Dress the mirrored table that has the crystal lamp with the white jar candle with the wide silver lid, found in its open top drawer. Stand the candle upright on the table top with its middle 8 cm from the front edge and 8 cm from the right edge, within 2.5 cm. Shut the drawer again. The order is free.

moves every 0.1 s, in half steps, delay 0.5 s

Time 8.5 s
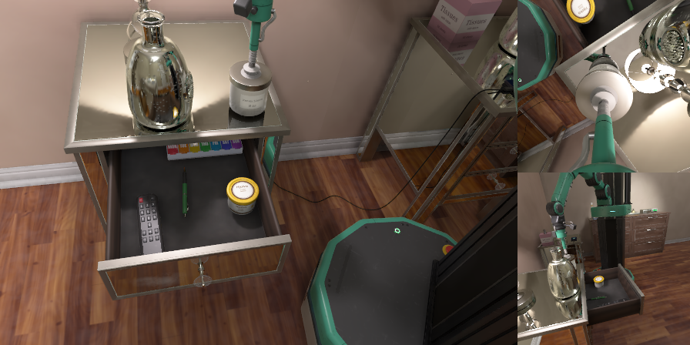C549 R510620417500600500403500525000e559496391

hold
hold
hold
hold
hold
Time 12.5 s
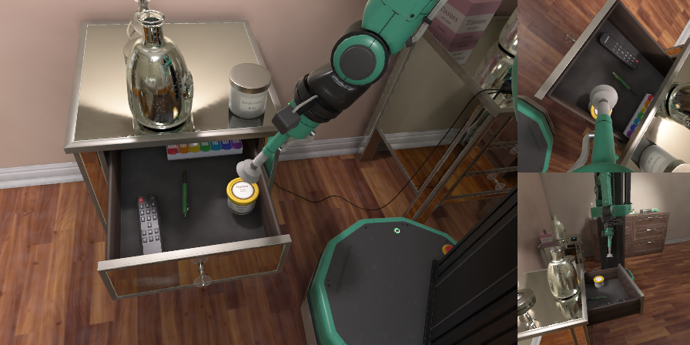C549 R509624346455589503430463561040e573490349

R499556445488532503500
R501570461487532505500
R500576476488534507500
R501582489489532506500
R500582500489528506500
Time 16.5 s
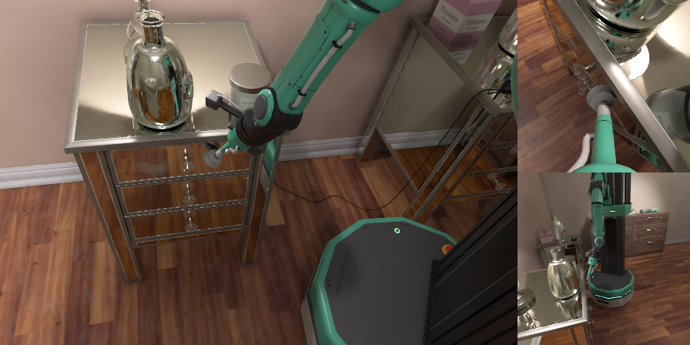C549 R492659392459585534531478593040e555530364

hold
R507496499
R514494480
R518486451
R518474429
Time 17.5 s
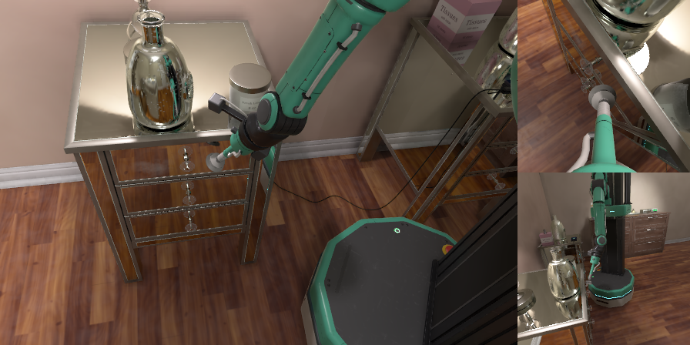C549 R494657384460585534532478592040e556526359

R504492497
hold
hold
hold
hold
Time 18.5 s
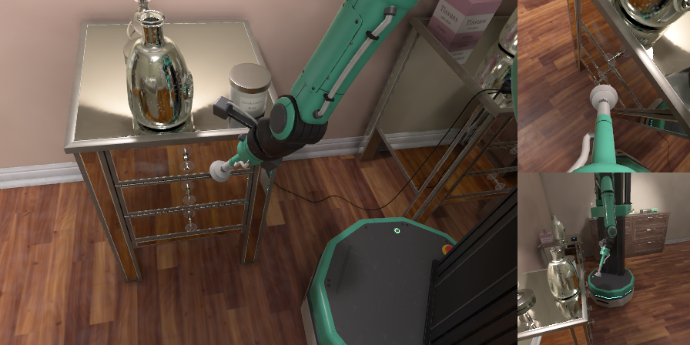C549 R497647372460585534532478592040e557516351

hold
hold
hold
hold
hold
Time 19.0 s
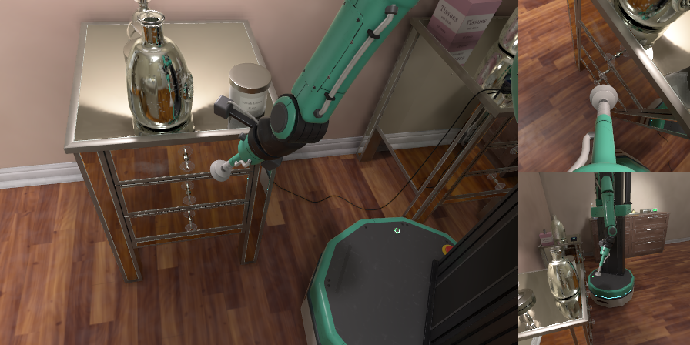C549 R497647372460585534532478592040e557516351

hold
hold
hold
hold
hold
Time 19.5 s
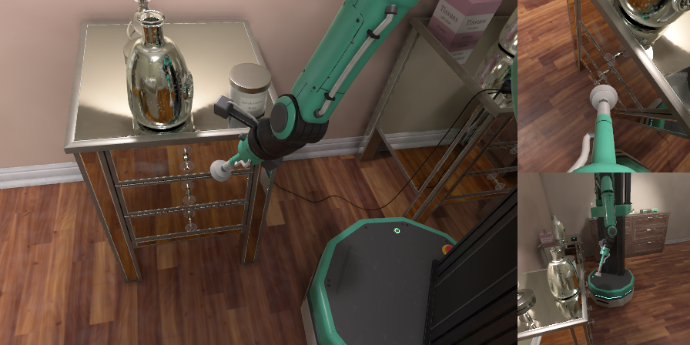C549 R497647372460585534532478592040e557516351

hold
hold
hold
hold
hold
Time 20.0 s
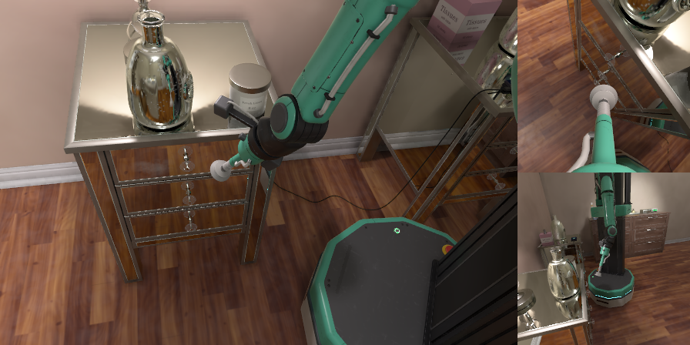C549 R497647372460585534532478592040e557516351

hold
hold
hold
hold
hold
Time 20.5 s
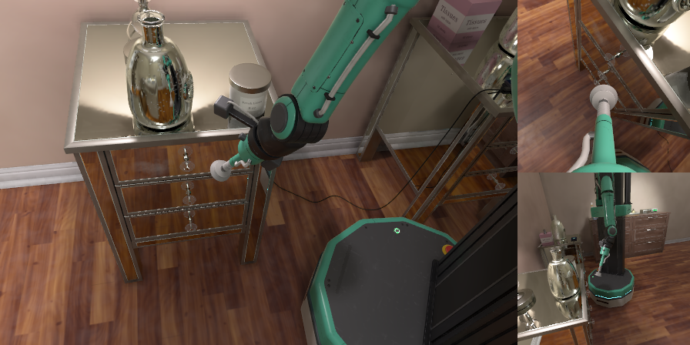C549 R497647372460585534532478592040e557516351

done
